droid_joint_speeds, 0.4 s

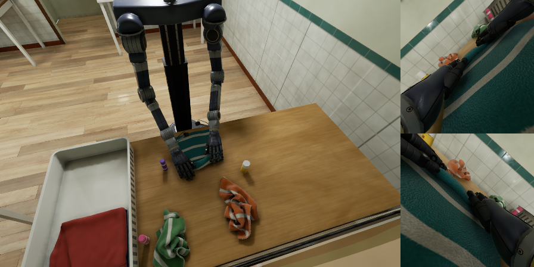R joints 11 12 -28 58 12 -7 -6, 582 -93 760, 40 11 -91, 88 23 41, 29, tips 55 105 74, 27 143 97, 4 153 102, -18 145 97, -40 123 85. L joints 65 7 -89 70 -21 -11 31, 526 81 769, 39 -11 -91, -88 24 -41, 30, tips 55 -104 75, 26 -144 96, 5 -153 102, -17 -145 98, -40 -123 85. Torso joints 670. Base. Camera 1045 -125 1733, -58 15 -80, 26 96 -1

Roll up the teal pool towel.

[0.06, -0.13, -0.02, 0.15, -0.01, -0.03, -0.06, 0.70, 0.000, 0.000, 0.000, 0.000, 0.000, 0.000, 0.000, 0.000, 0.000, 0.000, 0.000, 0.000, 0.000, 0.000, 0.000, 0.00, 0.00, 0.00, 0.00, 0.00, 0.00, 0.00, 0.69, 0.000, 0.000, 0.000, 0.000, 0.000, 0.000, 0.000, 0.000, 0.000, 0.000, 0.000, 0.000, 0.000, 0.000, 0.000, 0.000, 0.000, 0.000, 0.000]
